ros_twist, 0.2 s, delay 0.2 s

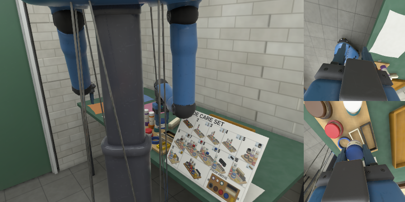R 361 -137 126, 0 0 -100, 39 -92 0, 49. L 564 347 182, 0 0 -100, 62 -78 0, 51. Base. Camera -823 -110 680, 94 2 -33, 1 -100 -3

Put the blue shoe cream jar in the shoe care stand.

right_twist: {linear: {x: -0.046, y: 0.053, z: -0.048}, angular: {x: 0.02, y: -0.02, z: 0.19}}
right_gripper: {position: 0.039}
left_twist: {linear: {x: 0.000, y: 0.000, z: 0.000}, angular: {x: 0.00, y: 0.00, z: 0.00}}
left_gripper: {position: 0.051}
cmd_vel: {linear: {x: 0.000, y: 0.000}, angular: {z: 0.00}}
